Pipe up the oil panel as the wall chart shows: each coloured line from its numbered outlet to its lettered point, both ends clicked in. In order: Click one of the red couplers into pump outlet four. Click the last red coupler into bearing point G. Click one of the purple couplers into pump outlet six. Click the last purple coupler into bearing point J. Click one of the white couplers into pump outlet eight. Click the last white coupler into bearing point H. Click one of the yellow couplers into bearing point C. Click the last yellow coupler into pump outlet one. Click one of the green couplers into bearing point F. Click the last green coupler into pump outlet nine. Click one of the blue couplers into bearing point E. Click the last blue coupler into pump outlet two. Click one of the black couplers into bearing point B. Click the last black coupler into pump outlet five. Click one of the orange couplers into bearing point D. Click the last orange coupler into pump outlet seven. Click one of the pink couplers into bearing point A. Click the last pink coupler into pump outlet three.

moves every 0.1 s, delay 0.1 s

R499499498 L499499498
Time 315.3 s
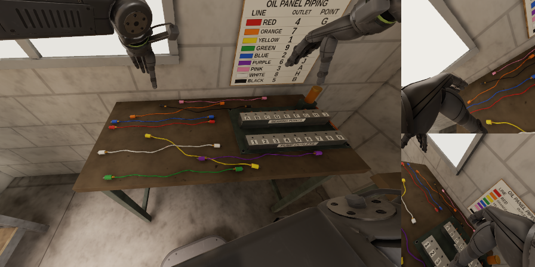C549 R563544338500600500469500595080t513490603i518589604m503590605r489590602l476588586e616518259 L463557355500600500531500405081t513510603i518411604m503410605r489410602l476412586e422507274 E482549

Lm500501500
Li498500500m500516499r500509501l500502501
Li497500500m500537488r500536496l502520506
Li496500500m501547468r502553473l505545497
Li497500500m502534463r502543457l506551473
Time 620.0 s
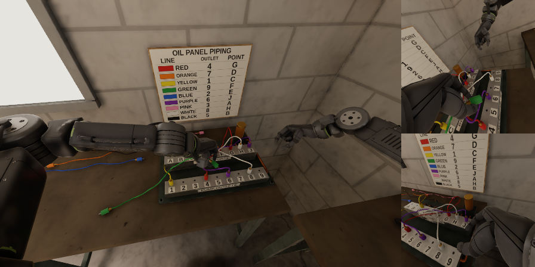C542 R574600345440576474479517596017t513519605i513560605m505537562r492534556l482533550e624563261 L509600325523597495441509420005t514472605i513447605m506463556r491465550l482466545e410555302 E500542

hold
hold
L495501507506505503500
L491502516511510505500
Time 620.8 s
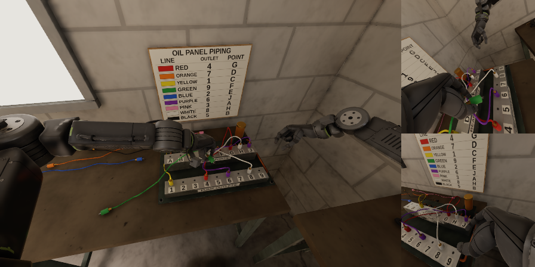C543 R574600345440575474479517596017t513519605i513560605m505537562r492534556l482533550e624563261 L505602334516598508428518433005t514472605i513447605m506463556r491465550l482466545e406554300 E500542

L480506535519517500500t501494498r500500499e488500492
L480506536519516499500t500493498i501508498m500500499l500500499
L481506538520515498500t500492498i501509498m500500498r500499498
L483507539520514498500l500500498
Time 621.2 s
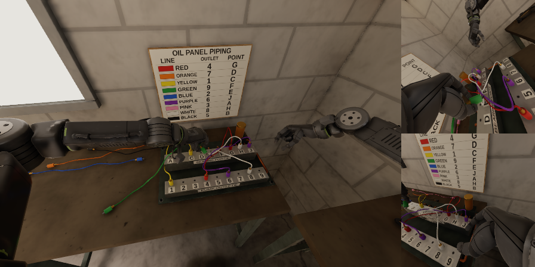C542 R574600345440575474479517596017t513519605i513560605m505537562r492534556l482533550e624563261 L499604347519595526417530453004t515472604i513448605m506463556r491465549l482466545e403555298 E500542

L490507538521512500500m500499498r500499498
L499506536522509503500l500499499
L513505527521503508500
L525504518519497512500
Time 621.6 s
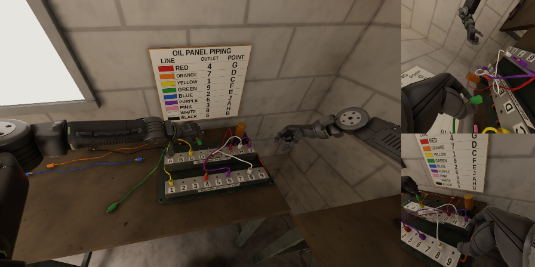C543 R574600345440575474479517596017t513519605i513560605m505537562r492534556l482533550e624563261 L497606359524588542412538471005t515472604i513448605m506462553r492464548l482466543e404555298 E500542

L534501507515491515500
L539499500512487517500
L543499494510485518500
L544501491509485518500e562504522
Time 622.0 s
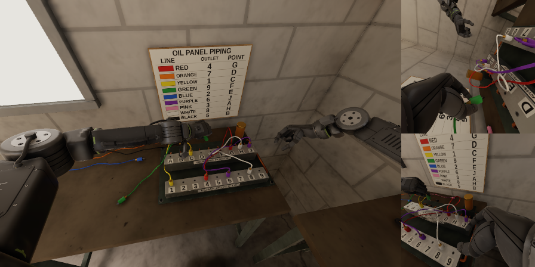C543 R574600345440575474479517596017t513519605i513560605m505537562r492534556l482533550e624563261 L507608364504580559408526471005t515472604i513448605m506462553r492464547l482465543e418566305 E500542

L544506490509485519500
L541512490508487518500
L533518491507490515500
L523521493506494511500
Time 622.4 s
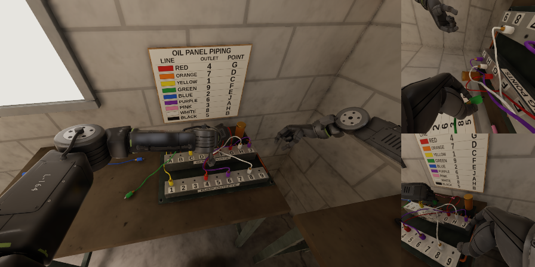C543 R574600345440575474479517596017t513519605i513560605m505537562r492534556l482533550e624563261 L520610362478573565410509458005t515472604i513448605m506462553r492464547l482465543e438568310 E500542

L513520495505497507500
L506517496504499504500t499494498i501505498
L501511497t499495499i501505499m500501501r500501501l501501501
L500505498501500501500m500501502r500501502l501501502
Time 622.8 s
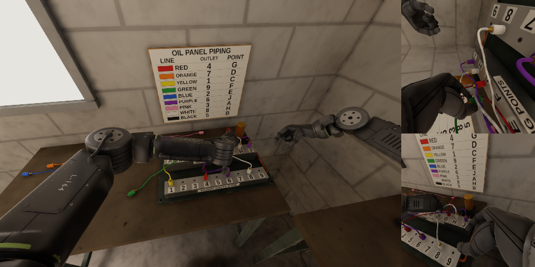C543 R574600345440575474479517596017t513519605i513560605m505537562r492534556l482533550e624563261 L525617361469567568411504455005t514472604i513448605m506462553r492464547l482465543e445571310 E500542

Lt499495499m500501503r500501502
Lr500501502l500500502
L499499499
hold
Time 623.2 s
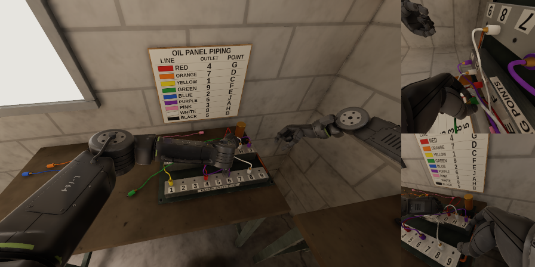C543 R574600345440575474479517596017t513519605i513560605m505537562r492534556l482533550e624563261 L525618361469566568411503455005t514473605i513448606m506463556r492465550l482466546e445571310 E500542

hold
hold
L499501499500500504500
L499504498501500507500
L499506498501500508500
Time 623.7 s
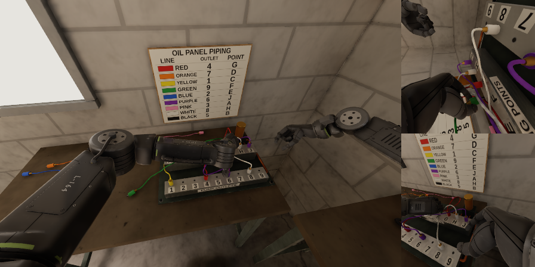C543 R574600345440575474479517596017t513519605i513560605m505537562r492534556l482533550e624563261 L525618361466565568411501455005t514473605i513448606m506463556r492466550l482466546e446571310 E500542

L499506498
L496504501500500503500
L493502503
L490500505
